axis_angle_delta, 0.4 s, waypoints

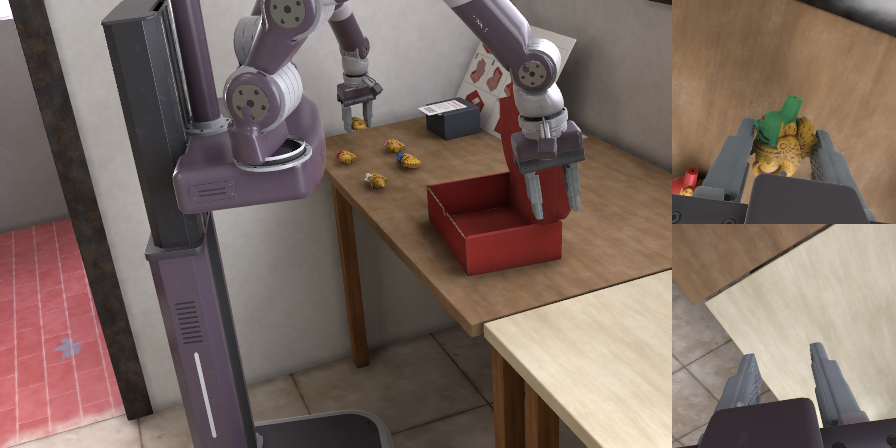R 486 -340 221, 13 -1 -99, 99 -7 13, 45. L 264 654 58, -5 14 -99, 93 35 0, 50. Base. Camera 122 -1425 754, 2 90 -43, 99 -8 -11

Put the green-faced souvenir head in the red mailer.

right position: 0.0 -0.1 0.0
left position: 1.4 -13.8 2.0; rotation: -0.05 -0.14 -0.99 24.0; gripper: 4.0
base: 0.0 0.0 0.0
